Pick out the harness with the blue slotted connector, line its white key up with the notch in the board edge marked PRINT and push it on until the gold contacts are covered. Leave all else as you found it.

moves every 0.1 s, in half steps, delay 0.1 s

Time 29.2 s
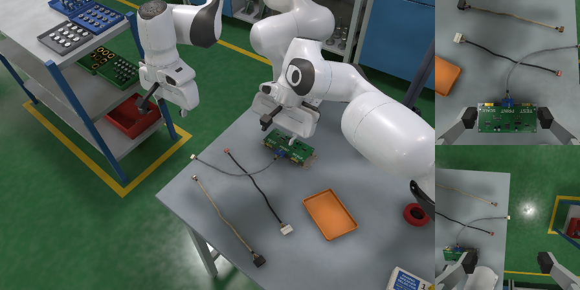C551 R446666414493599487421503562080e505600526 L520695405469588465425500566080e588620319

done
